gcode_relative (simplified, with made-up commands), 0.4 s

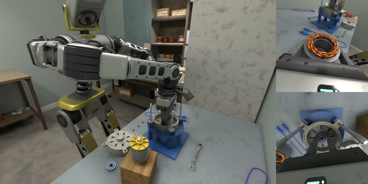R 483 -64 95, 1 0 -100, -3 -100 0, 30. L 420 193 34, 31 -90 -31, -94 -33 0, 102. Base. Camera 592 -540 426, -41 83 -39, 90 43 -2

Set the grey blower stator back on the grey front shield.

T1 G91 G1 X-0.3 Y-0.8 Z-6.5 A0.0 B0.0 C0.0 S0.8
T2 G91 G1 X0.0 Y0.0 Z0.0 A0.0 B0.0 C0.0 S91.3
